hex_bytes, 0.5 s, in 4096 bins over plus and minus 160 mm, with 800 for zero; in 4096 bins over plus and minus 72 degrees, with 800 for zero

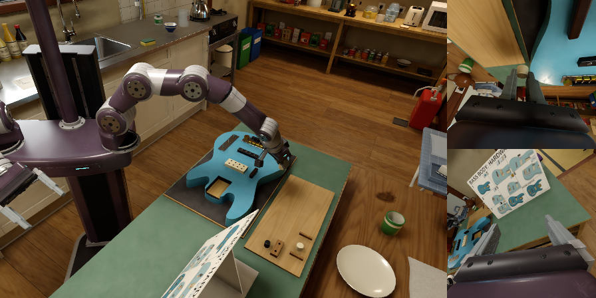R -416 595 485, 79 49 -37, -57 37 -73, 94. L 272 715 847, 44 85 27, -54 1 84, 22. Base. Camera 1684, 4 61 79, 100 -6 0

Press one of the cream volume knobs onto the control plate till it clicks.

7FE7FE7FB80080080000097CDAE64D78880172EFFF800800800
